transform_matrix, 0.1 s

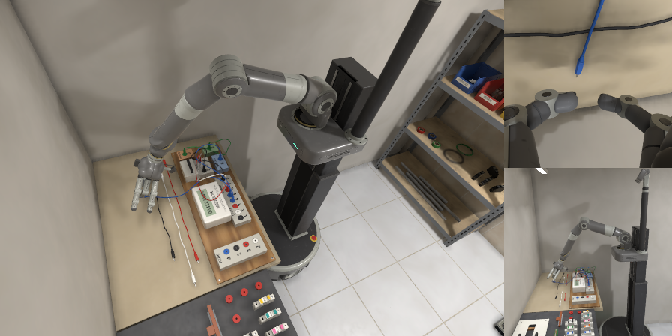R 761 -111 930, 48 7 -87, 14 98 16, 24, tips 0 -25 158, 30 125 157, 0 22 160, -30 125 157. Base. Camera 711 672 1952, -34 -55 -76, -90 41 11
matrix: -0.866 0.140 0.480 0.761 0.199 0.977 0.073 -0.111 -0.459 0.158 -0.874 0.930; gripper: 0.024; thumb: 0.000 -0.025 0.158; index: 0.030 0.125 0.157; middle: 0.000 0.022 0.160; ring: -0.030 0.125 0.157
base: 0.000 0.000 0.000

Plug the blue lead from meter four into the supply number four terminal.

matrix: -0.864 0.136 0.484 0.761 0.194 0.978 0.073 -0.110 -0.464 0.157 -0.872 0.906; index: 0.030 0.125 0.156
